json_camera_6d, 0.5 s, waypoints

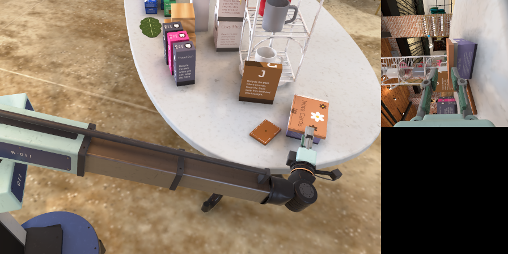R 369 27 989, 33 -70 63, -1 67 74, 30. Base. Camera 834, 1 -67 -74
{"arm": {"position": [0.369, 0.027, 0.989], "rotation": [0.943, 0.256, -0.213, -0.013, 0.668, 0.744], "gripper": 0.030}, "base": [0.000, 0.000, 0.000]}

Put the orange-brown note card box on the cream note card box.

{"arm": {"position": [0.380, 0.002, 1.004], "rotation": [0.943, 0.256, -0.212, -0.013, 0.667, 0.745], "gripper": 0.030}, "base": [0.000, 0.000, 0.000]}
